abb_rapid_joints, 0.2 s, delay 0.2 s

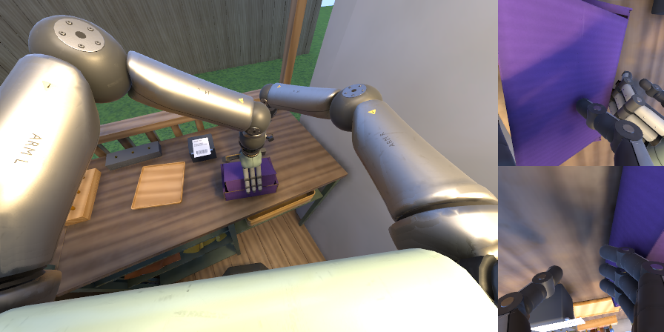R joints 90 12 -117 52 -53 39 -43, 649 -52 63, -13 43 -89, -99 -7 11, 43, tips 0 -31 145, 23 30 147, 0 29 147, -23 30 146. L joints 111 -5 -122 95 -59 2 14, 530 -59 116, 27 1 -96, 96 8 27, 88, tips 0 3 144, 23 -103 129, 0 -102 130, -23 -103 129. Torso joints 761. Base. Head -7 53. Camera 130 -10 657, 59 -7 -80, -12 -99 0
T_ROB_R: MoveAbsJ [89.8,12.3,-116.9,51.9,-53.4,39.2,-42.8], vmax, fine, tool0;
T_ROB_R: g_MoveTo 42.5;
T_ROB_R: Set_thumb [0.0,-31.2,145.0];
T_ROB_R: Set_index [23.0,30.2,146.8];
T_ROB_R: Set_middle [0.0,29.1,146.6];
T_ROB_R: Set_ring [-23.0,29.6,146.4];
T_ROB_L: MoveAbsJ [110.5,-5.1,-121.6,94.5,-58.6,2.4,13.5], vmax, fine, tool0;
T_ROB_L: g_MoveTo 87.5;
T_ROB_L: Set_thumb [0.0,3.4,144.5];
T_ROB_L: Set_index [23.0,-103.1,128.7];
T_ROB_L: Set_middle [0.0,-101.9,129.9];
T_ROB_L: Set_ring [-23.0,-103.1,128.7];
Set_torso [760.8];
Set_base [0.0,0.0,0.0];
Set_head [-7.2,53.0];

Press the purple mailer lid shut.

T_ROB_R: MoveAbsJ [89.8,12.2,-116.9,51.8,-53.4,39.2,-42.8], vmax, fine, tool0;
T_ROB_R: g_MoveTo 42.9;
T_ROB_R: Set_thumb [0.0,-31.4,145.1];
T_ROB_R: Set_middle [0.0,29.1,146.7];
T_ROB_R: Set_ring [-23.0,29.1,146.2];
T_ROB_L: MoveAbsJ [108.1,-4.3,-121.6,90.6,-57.7,8.5,9.6], vmax, fine, tool0;
T_ROB_L: g_MoveTo 89.8;
T_ROB_L: Set_thumb [0.0,8.0,142.6];
T_ROB_L: Set_index [23.0,-103.1,129.1];
T_ROB_L: Set_middle [0.0,-102.7,129.7];
T_ROB_L: Set_ring [-23.0,-103.2,129.0];
Set_base [0.0,0.1,0.0];
Set_head [-7.3,53.1];
